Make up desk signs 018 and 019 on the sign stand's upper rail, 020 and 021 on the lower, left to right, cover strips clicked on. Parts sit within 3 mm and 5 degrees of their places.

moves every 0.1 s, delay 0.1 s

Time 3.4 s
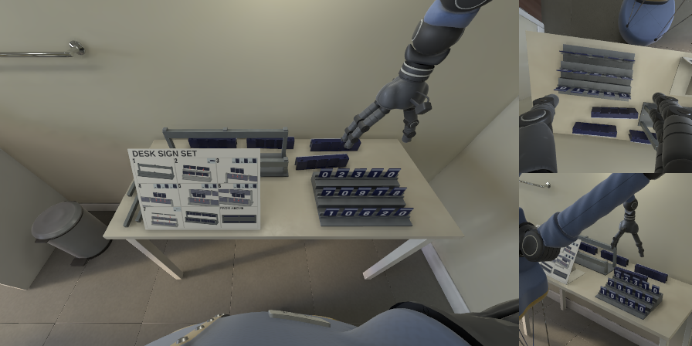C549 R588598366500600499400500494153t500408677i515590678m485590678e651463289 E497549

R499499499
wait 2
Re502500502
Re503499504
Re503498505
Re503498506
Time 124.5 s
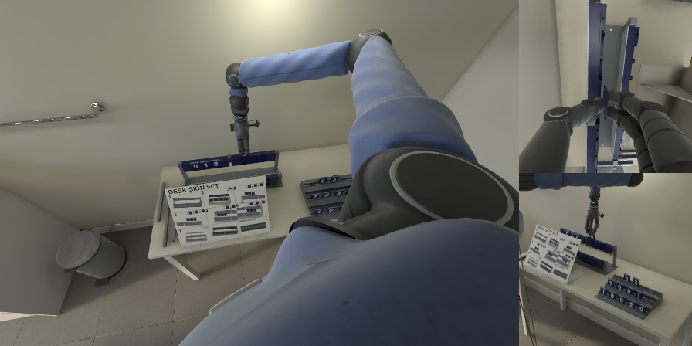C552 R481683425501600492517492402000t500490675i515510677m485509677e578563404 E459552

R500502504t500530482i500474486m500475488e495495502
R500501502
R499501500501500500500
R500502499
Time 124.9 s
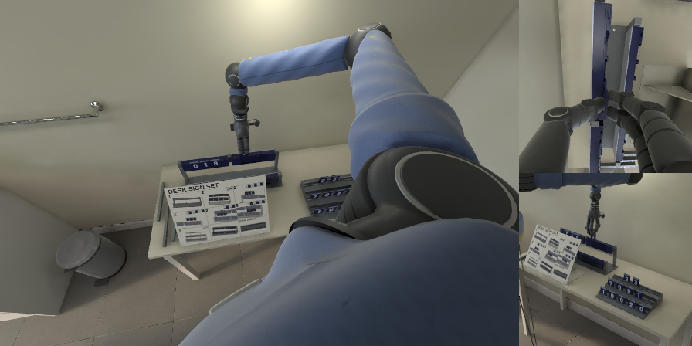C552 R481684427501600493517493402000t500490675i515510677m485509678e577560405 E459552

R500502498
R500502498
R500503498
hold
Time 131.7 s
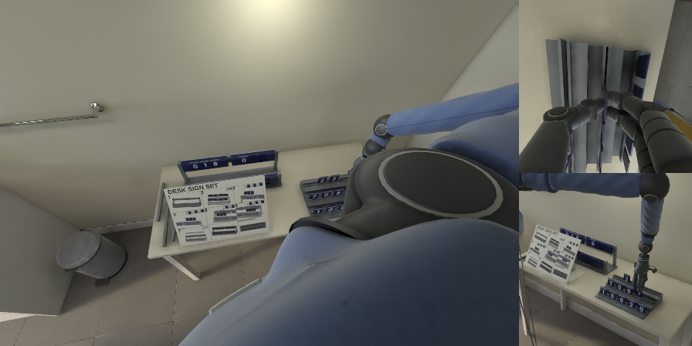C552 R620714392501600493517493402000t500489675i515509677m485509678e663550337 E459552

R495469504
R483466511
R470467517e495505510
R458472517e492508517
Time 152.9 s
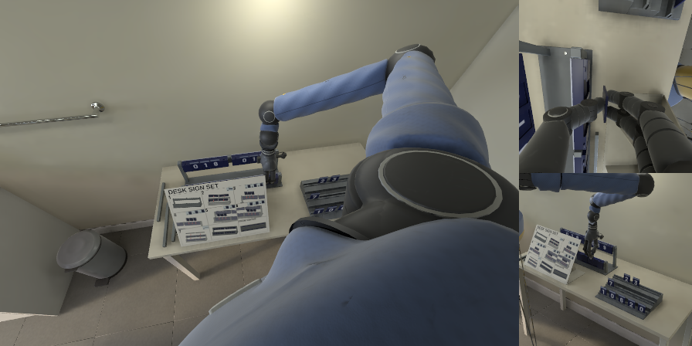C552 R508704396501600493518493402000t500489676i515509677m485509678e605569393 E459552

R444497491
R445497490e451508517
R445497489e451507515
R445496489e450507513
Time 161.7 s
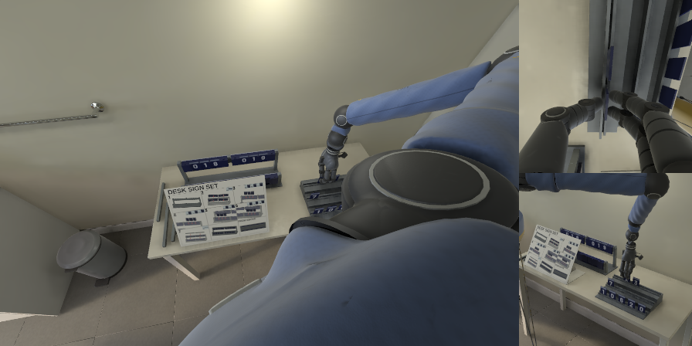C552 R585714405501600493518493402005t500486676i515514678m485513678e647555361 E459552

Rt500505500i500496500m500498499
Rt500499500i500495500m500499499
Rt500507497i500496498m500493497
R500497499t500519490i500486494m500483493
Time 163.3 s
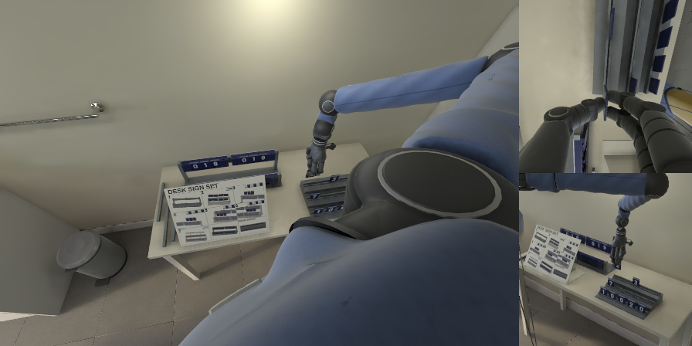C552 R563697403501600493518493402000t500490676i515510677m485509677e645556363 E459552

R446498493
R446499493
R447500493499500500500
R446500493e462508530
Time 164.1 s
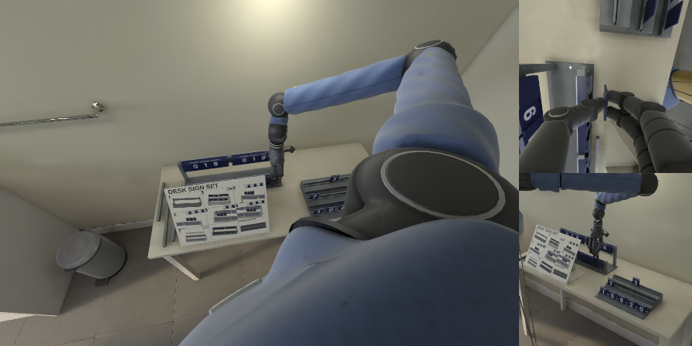C552 R517698399502600492517492402000t500490676i515510677m485509677e613565389 E459552

R447499491
R447500490
R447500490e451507519
R446500489
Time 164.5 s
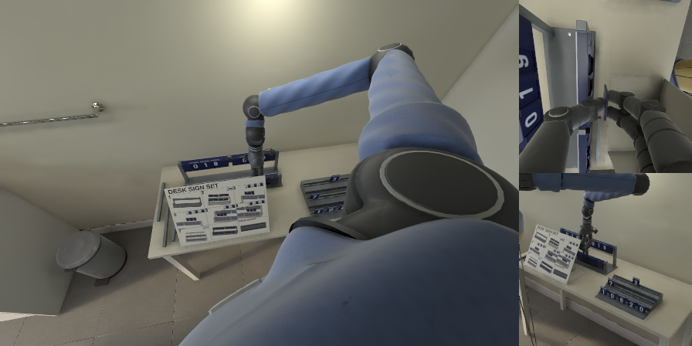C552 R494699395501600492518492402000t500490676i515510677m485509677e594570398 E459552

R446500489
R448501489
R448500490
R447501491
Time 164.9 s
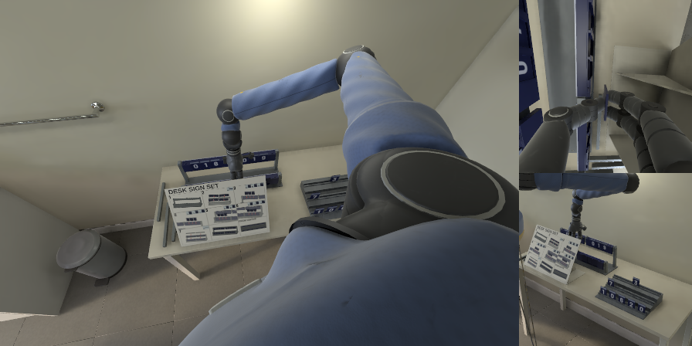C552 R472700391501600492517492402000t500490676i515510677m485509677e572573405 E459552

R447502493e448508506
R447502496e449504505
R449503500
R454504503
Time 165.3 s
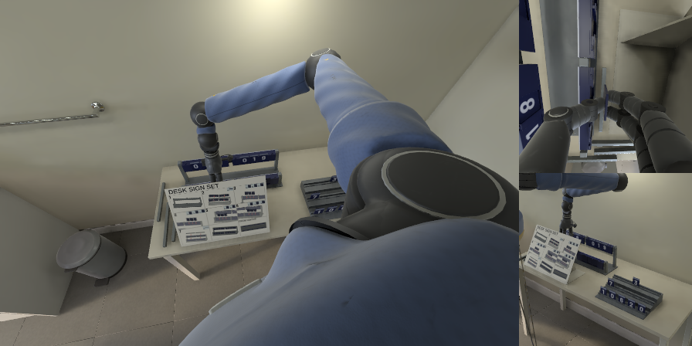C552 R449701389501600492518492402000t500490676i515510677m485509677e550576407 E459552

R465502504
R478501503
R490500501
Ri500475487
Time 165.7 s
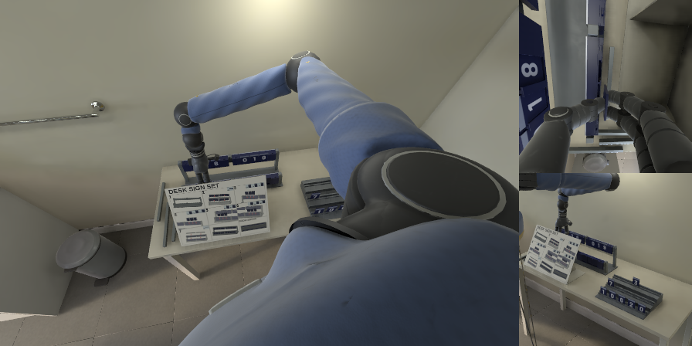C552 R436703391501600492518492402000t500490676i515510677m485509677e536578407 E459552

hold
hold
R499499501
R498500504501500501500
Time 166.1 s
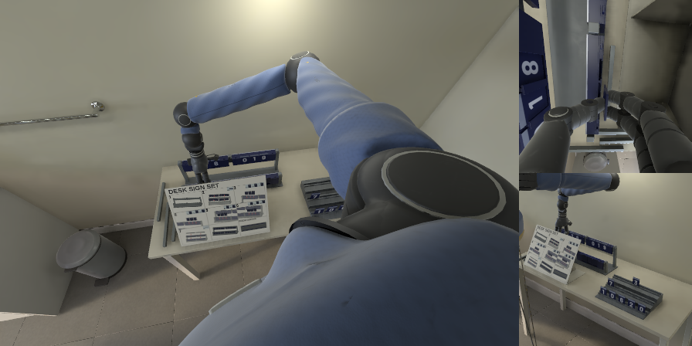C552 R436703392501600493518493402000t500490676i515510677m485509677e535578407 E459552

R499501505
R500503504501499500500
R500503502
R500502499501500500500
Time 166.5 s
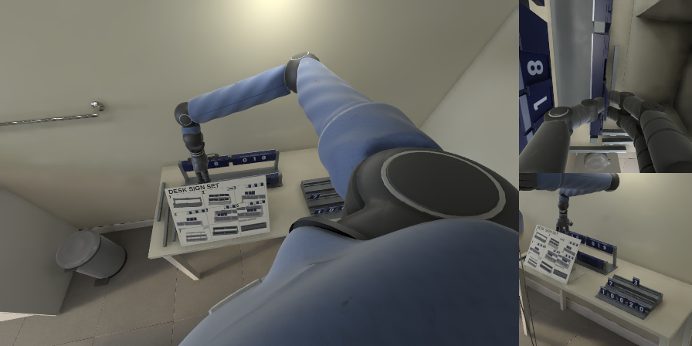C552 R435704394500600493518494402000t500490676i515510677m485509677e535579407 E459552

R500501498
R500502499
R500503499
R500503499
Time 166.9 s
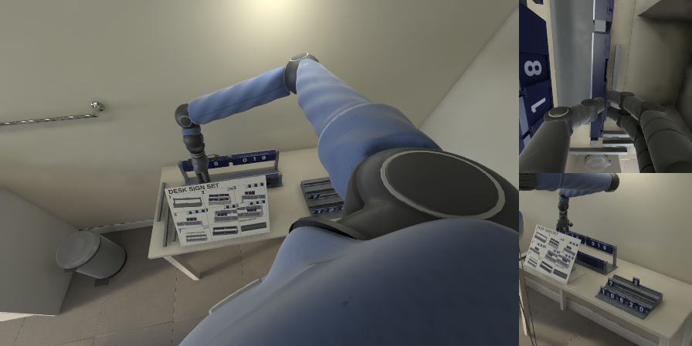C552 R435706394500600494518494402000t500490676i515510677m485509677e534580407 E459552

hold
hold
hold
R500505498
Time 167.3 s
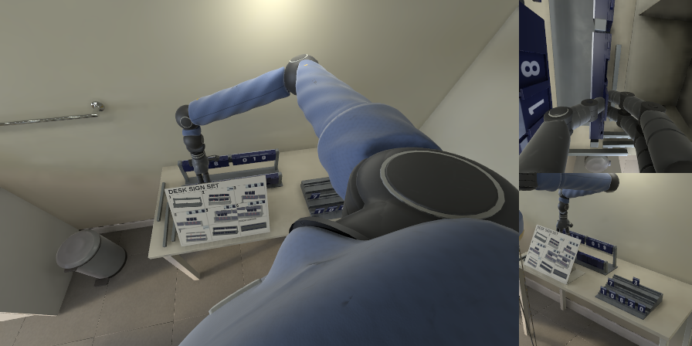C552 R435707394500600494518494402000t500490676i515510677m485509677e534580407 E459552

R500512498t500524487i500481490m500480491
R500515498t500508496i500493497m500493497
R500513499t500499500i500501500m500501500
R500507499t500498500i500502500m500502500
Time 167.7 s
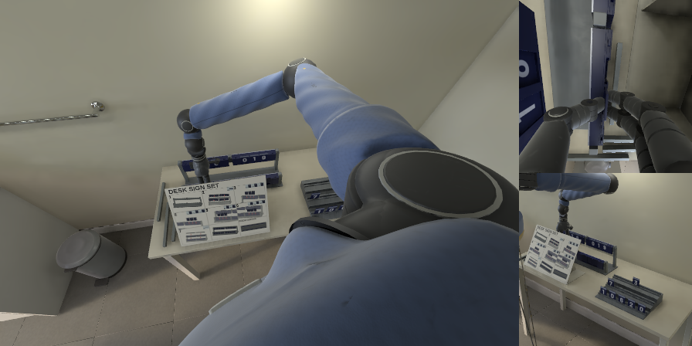C552 R435712394500600494518494402000t500489676i515510677m485510678e533583406 E459552

Rt500497500i500503500m500503500
Rt500496500i500504500m500503500
Rt500493500i500507500m500507499
Rt500491501i500505500m500506500
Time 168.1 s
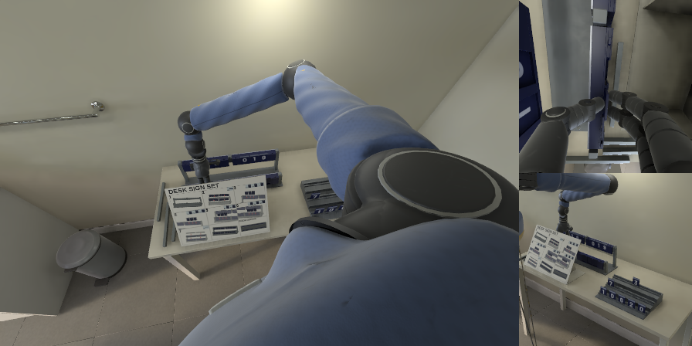C552 R435713394500600494518494402005t500486675i515514677m485513678e533584406 E459552

Rt500491501
R501497499t500493502
R501490499t500494502i500500501
R504482499t500497501
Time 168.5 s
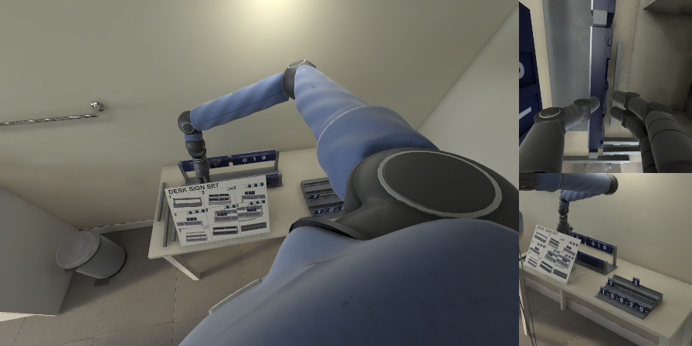C552 R436713394500600494518494402019t500477676i515518677m485518678e533584406 E459552

R515478500t500502500e517487503
R529481501t500504499e529487503
R542487501e541491501
R551492502e548493499
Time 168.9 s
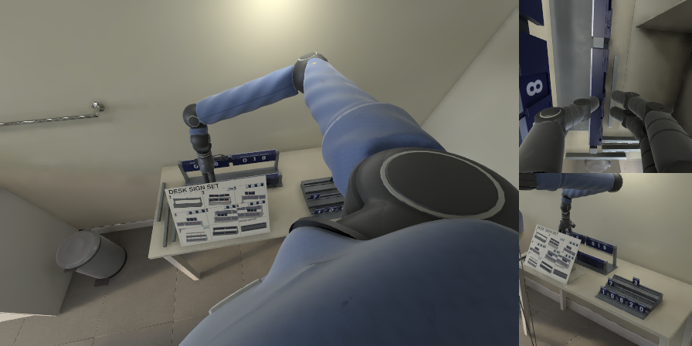C552 R444705395500600495518495402018t500478677i515518678m485518678e541579407 E459552

R554495502t500501500e551493497
R554498502e551493495
R554499501
R554500501
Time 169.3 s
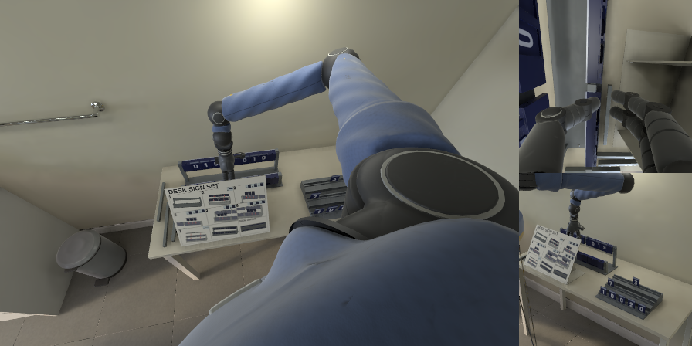C552 R467704396500600495518495402016t500480676i515518678m485518678e562575406 E459552

R555501500
R555502500
R555502499
R555501497
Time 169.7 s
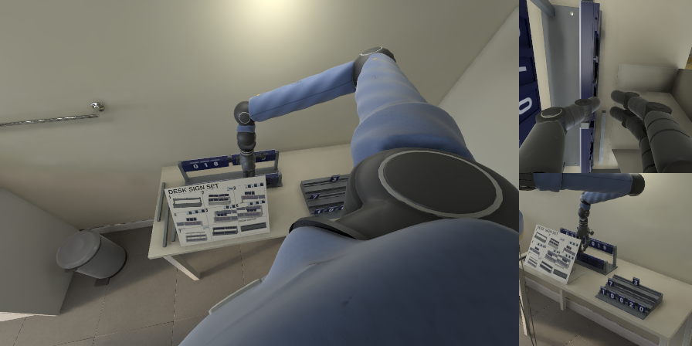C552 R490705397500600494518494402016t500480676i515518678m485518678e585573401 E459552

R554500495e546490481
R553501491499500499500
R551500488
R551500485
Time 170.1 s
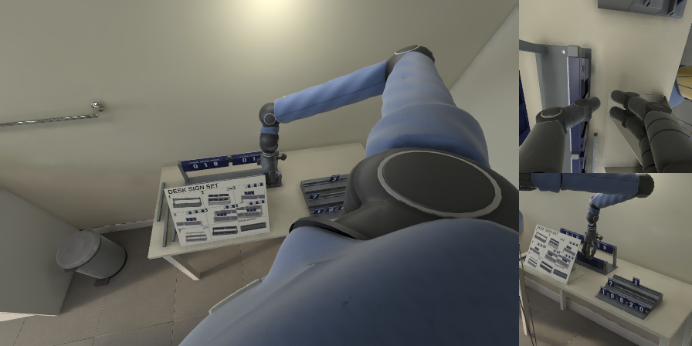C552 R513706394500600493518494402016t500480676i515518678m485518678e605569393 E459552

R552499482
R552499481
R551499479
R551499478
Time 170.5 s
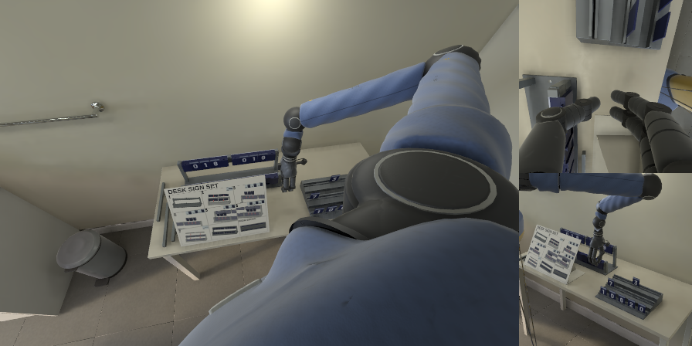C552 R535706387501600493518493402016t500480676i515518678m485518678e624565382 E459552

R551500479
R551501478
R551502479
R551504480
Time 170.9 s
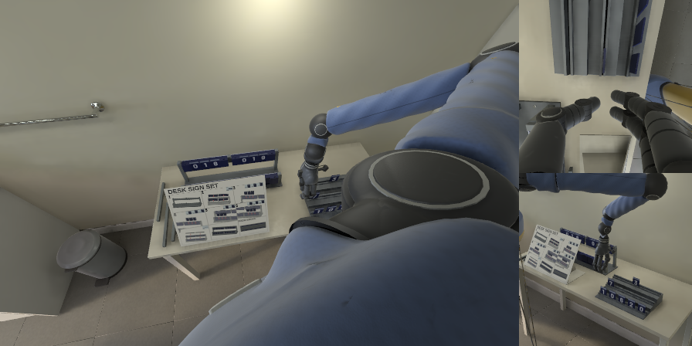C552 R557706378501600493518493402016t500480676i515518678m485518678e641559368 E459552

R550508481
R548511483e524487471
R546515486e519491475
R542517488e514493481
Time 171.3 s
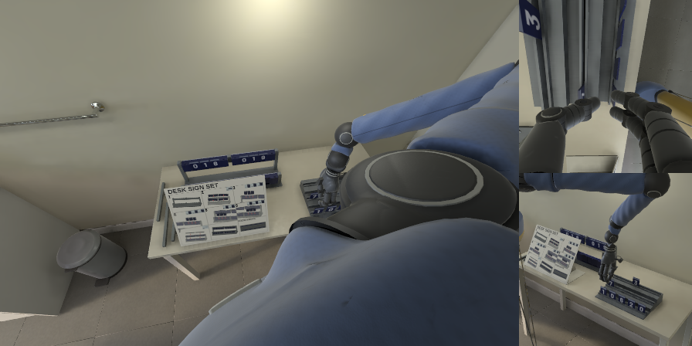C552 R579711372501600493518493402016t500480676i515518678m485518678e652551354 E459552

R533515491
R521510495
R510505496500501499500
hold
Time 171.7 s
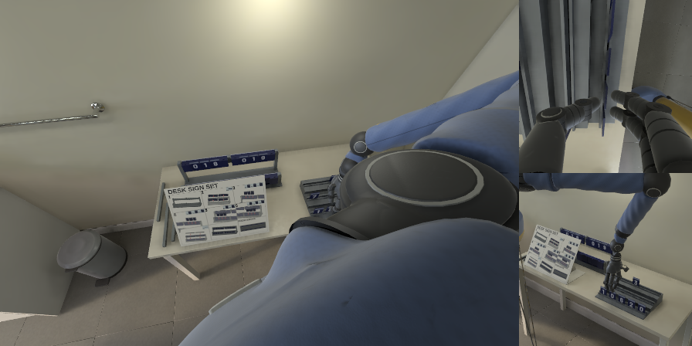C552 R591717369501600493518493402016t500480676i515518678m485518678e656549348 E459552

hold
hold
R500498499
R500500499
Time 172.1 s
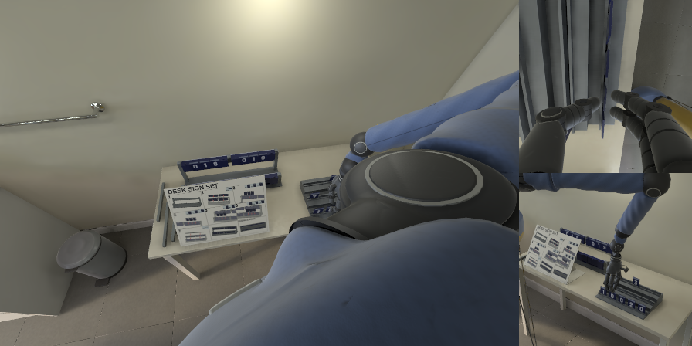C552 R591717369502600493517493402016t500480676i515518678m485518678e656549348 E459552

R499506499
R499513499t500504500i500495500m500496500
R499515499t500505500i500494500
R499514498m500495500
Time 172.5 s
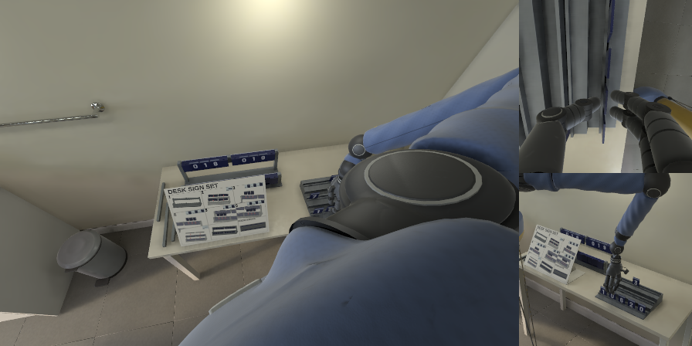C552 R591721369502600493517493402013t500481676i515516679m485517678e655550351 E459552

R499508498t500505500i500494499m500495500
R500501499t500505500i500494499m500495500
Ri500494500m500495500
Rt500499500i500499500m500495500
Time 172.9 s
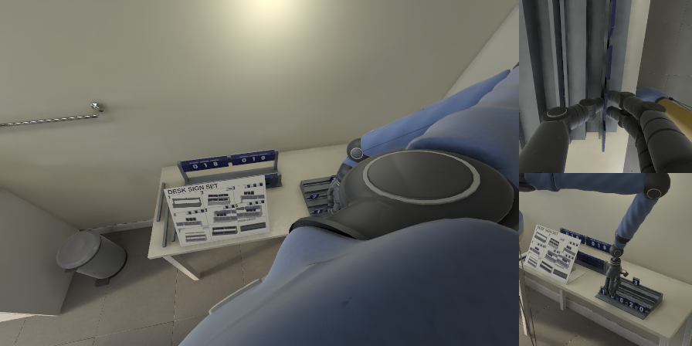C552 R591725368502600493517493402002t500487677i515511678m485512678e653552354 E459552

Rt500506498i500495498m500496499
Rt500519491i500486493m500487494
Rt500531483i500477488m500479489
R500493499t500533479i500474485m500476486
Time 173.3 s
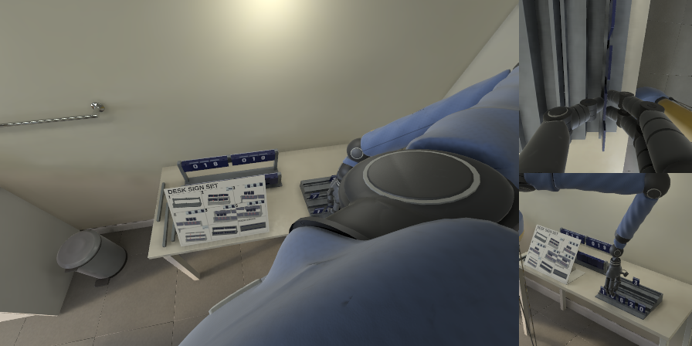C552 R591725369502600493517493402000t500488676i515509678m485509678e653552354 E459552

R500486499t500533480i500473486m500475487
R500483499m500475487
R500482499t500532481
R498476500e510493485
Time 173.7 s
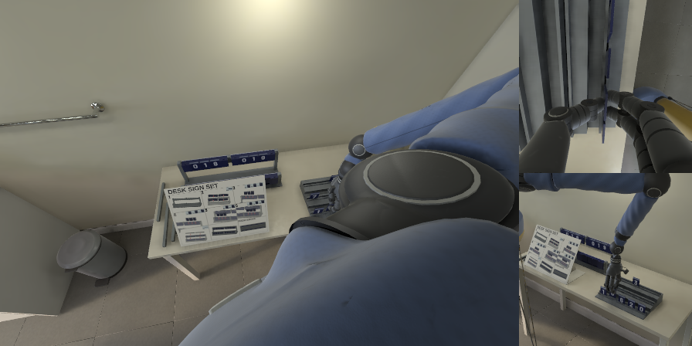C552 R591720369501600493517493402000t500489676i515509678m485509678e655550351 E459552

R496470503e511494483
R486467509
R475467516
R463470518
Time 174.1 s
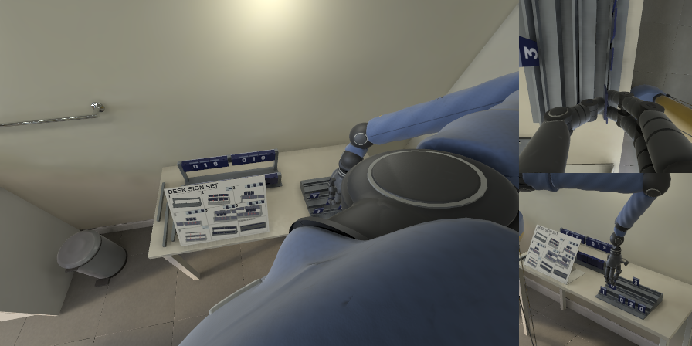C552 R587707372501600493517493402000t500489676i515509678m485509677e658547345 E459552

R456475517
R451481517
R448486516
R448491516500499500500
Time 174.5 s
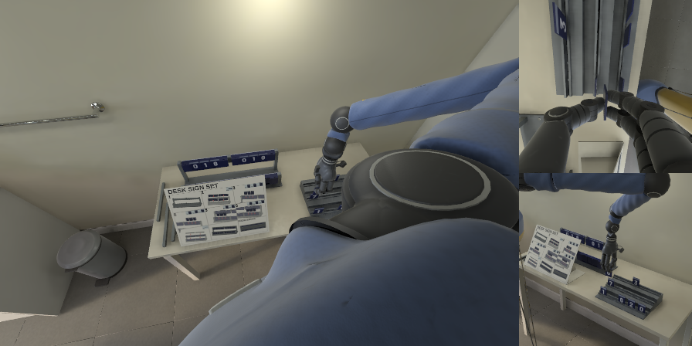C552 R568698380501600493517493402000t500489676i515509678m485509677e653551354 E459552

R448495517
R448498516500500500500
R448499516
R448500517e460513536
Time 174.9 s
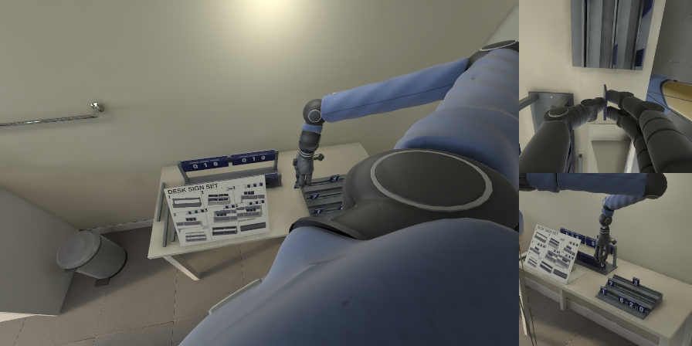C552 R546696387501600493518493402000t500489676i515509678m485509677e639558369 E459552

R449501516e458512534
R447501516
R447502512500500500500
R448501509
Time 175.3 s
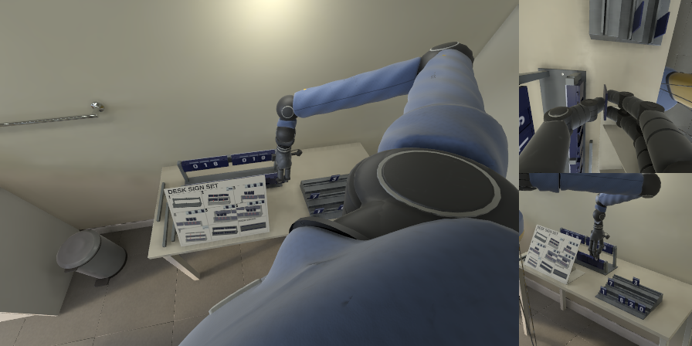C552 R524698394501600493518493402000t500489676i515509678m485509677e621564384 E459552

R448501505
R448501500
R447501496e454509521
R447501493
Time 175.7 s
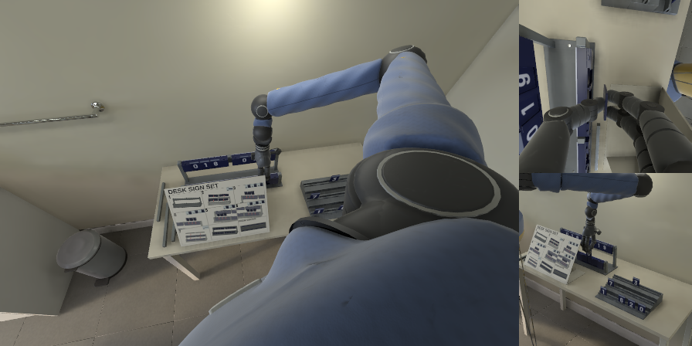C552 R502699396501600493518492402000t500489676i515509678m485509677e601570395 E459552

R446500491
R446500490
R446500490
R447501491500500501500e451507511
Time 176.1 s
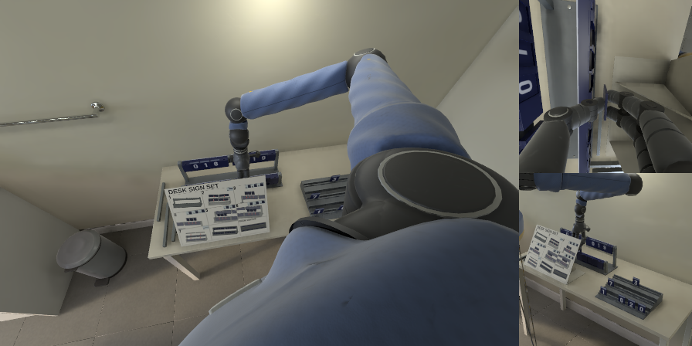C552 R482700394501600493518493402000t500489676i515509678m485509677e580574402 E459552

R447502494
R449503498
R453504501
R465503503
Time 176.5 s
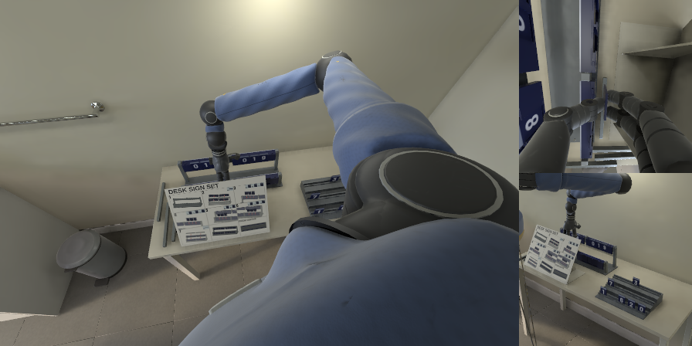C552 R457702392501600492518492402000t500489676i515509678m485509678e558578406 E459552

R477502503
R489500501
hold
hold
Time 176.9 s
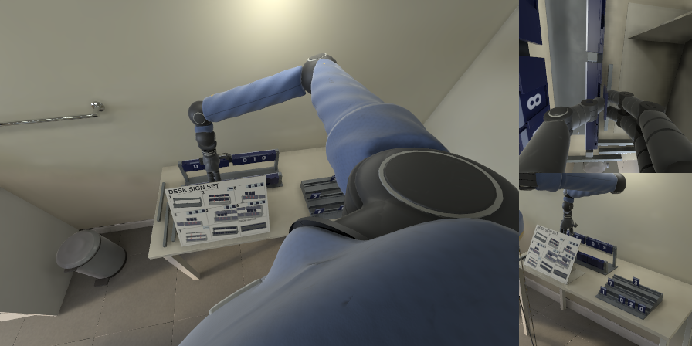C552 R448703393501600492518492402000t500489676i515509678m485509678e548580407 E459552

hold
R499499501
R499499504501501500500
R500501505502501500500
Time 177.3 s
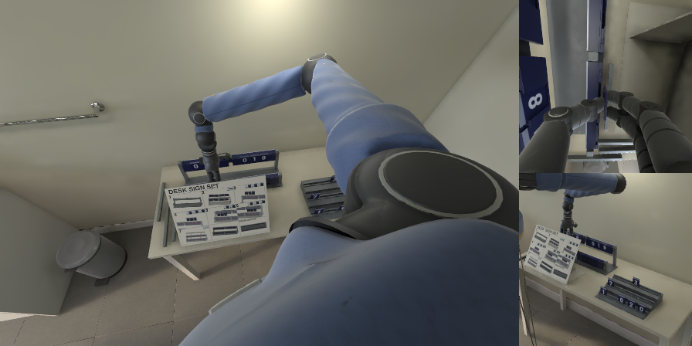C552 R448703394500600493518493402000t500489676i515509678m485509678e548580407 E459552

R500502505
R500503502
R500502500
R500502499
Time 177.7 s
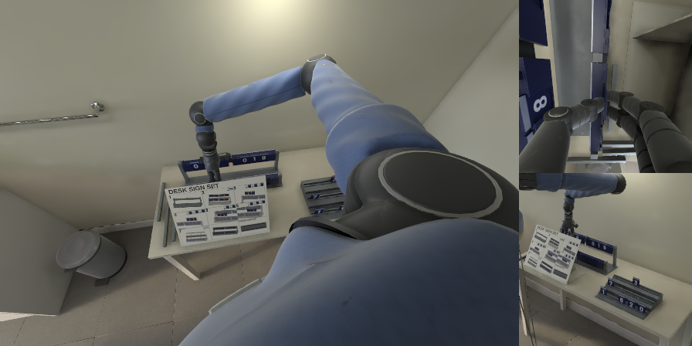C552 R448705396500600494517494402000t500489676i515509678m485509678e547580407 E459552

R500501499
R500502498
R500503498
hold
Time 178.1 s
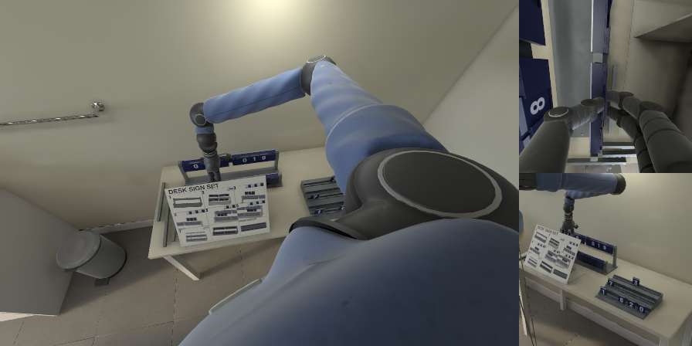C552 R448706396500600494517494402000t500489676i515509678m485509678e547581407 E459552

hold
hold
hold
R500505499
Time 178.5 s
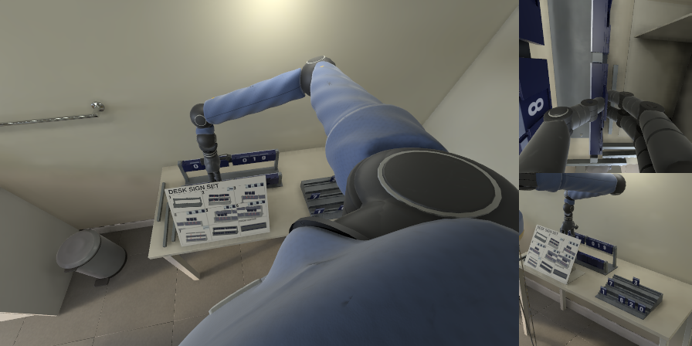C552 R448707396500600494517494402000t500489676i515509678m485509678e547581407 E459552

R500512499t500524487i500479490m500480490
R500515498t500508496i500493497m500493497
R500513499t500499500i500501500m500501500
R500507499t500498500i500502500m500502500
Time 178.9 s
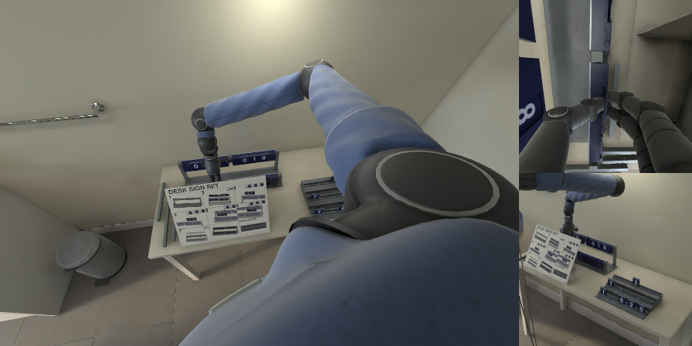C552 R448712396501600494517494402000t500488676i515509678m485509678e546584406 E459552

Rt500497500i500503500m500503500
R500499498t500496500i500504500m500504500
Rt500492500i500508500m500508500
Rt500491500i500507500
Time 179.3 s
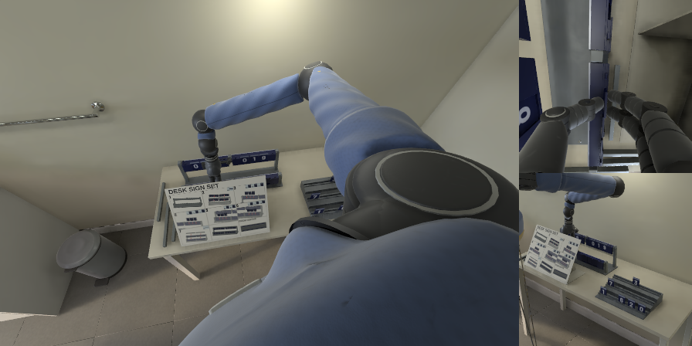C552 R448713396500600494517494402006t500485676i515513678m485513678e546585406 E459552

Rt500491501m500505500
R500497499t500493501i500502500
R501490499e502495501
R504482499t500501501i500499500m500499500e506490502
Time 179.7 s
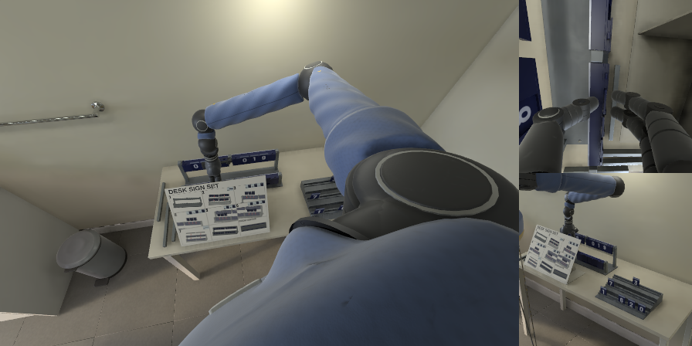C552 R448713396500600494517494402021t500476676i515519678m485519678e546585406 E459552

R514479499t500506499i500495499m500496499e517487502
R527481499t500503500i500499500m500499500
R540486500t500507497i500495498m500495498
R549491500t500501500i500502500m500501500
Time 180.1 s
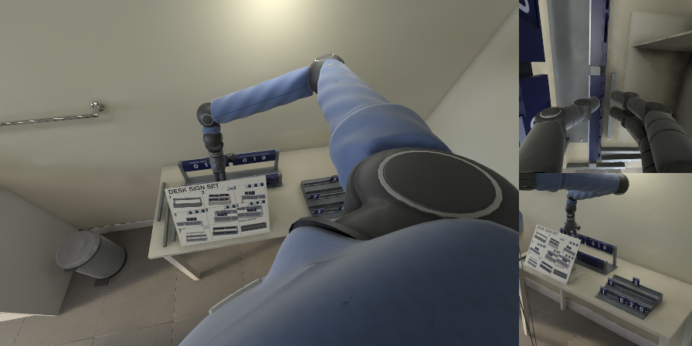C552 R456705396500600495517495402016t500479676i515517678m485517678e554580407 E459552

R554496500
R554498499i500503501m500503501
R553500499
R553501499e548490487
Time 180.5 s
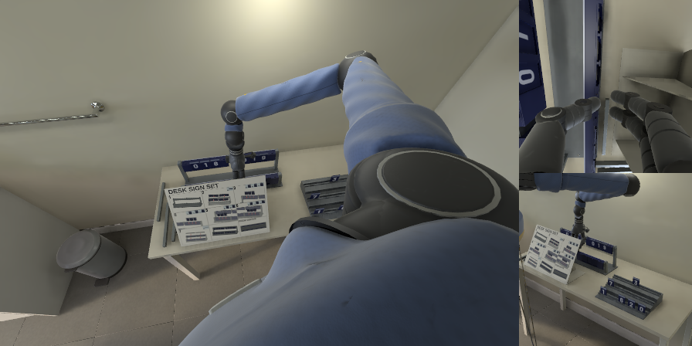C552 R479704397500600495517495402015t500480676i515518678m485518677e575576403 E459552

R554501498
R553501497
R554502496
R554501496
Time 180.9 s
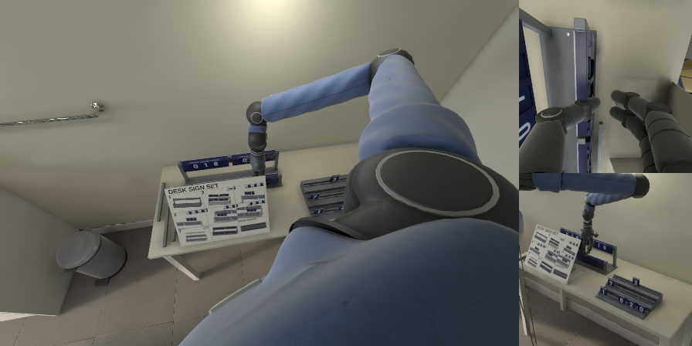C552 R502705396500600494517494402016t500480676i515518678m485518678e595573397 E459552

R553501494
R553501492
R553500491
R553500490
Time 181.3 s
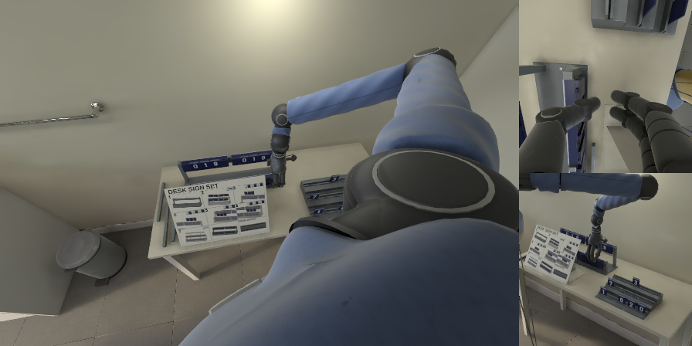C552 R524706394500600494517494402016t500480676i515518678m485518678e615569387 E459552

R553501490
R553500490
R554500490
R553500490499499500500
